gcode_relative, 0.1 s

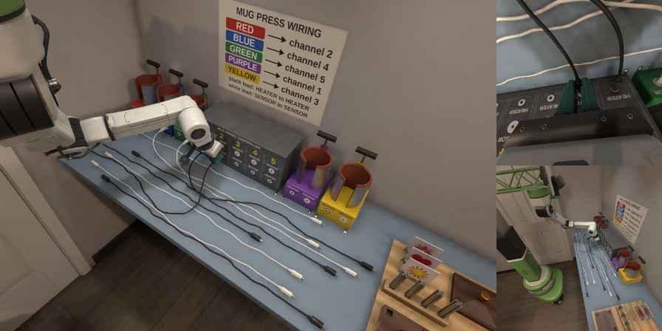R 814 26 48, 42 0 -91, 0 100 0, 14. Base. Camera 228 -443 736, 63 36 -69, 55 -83 8

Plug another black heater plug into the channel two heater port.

G91 G1 X2.8 Y0.0 Z-0.2 A0.0 B0.0 C0.0 S0.0
